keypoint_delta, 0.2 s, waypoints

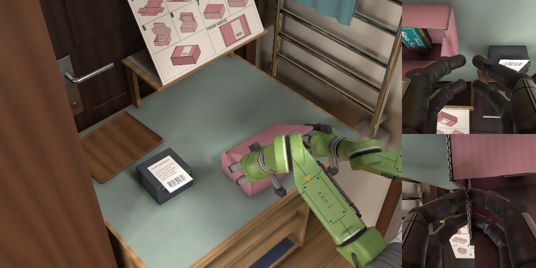R 249 1037 1024, -48 46 75, -86 -6 -51, 0, tips 18 -8 146, 18 6 146, -18 8 146, -18 -6 146. L 74 972 842, -33 79 52, -83 2 -56, 7, tips 18 11 147, 18 -12 146, -18 -11 147, -18 13 146. Base. Camera 1140, -3 71 71, 100 4 0

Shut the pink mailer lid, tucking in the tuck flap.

R500501501499500499499500499t500509496i500490495m500488495r500511495 L498464520528527465517528457t500495500i500504500m500505500r500496500 B500500500
